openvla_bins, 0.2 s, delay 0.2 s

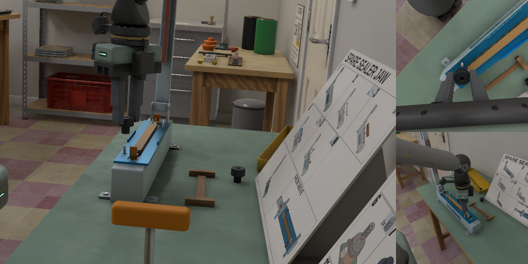R -122 -28 1052, -7 97 23, 66 -13 74, 26. Base. Camera 360, 7 -97 -23

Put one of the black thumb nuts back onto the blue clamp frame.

128 129 128 128 128 128 0 128 128 128
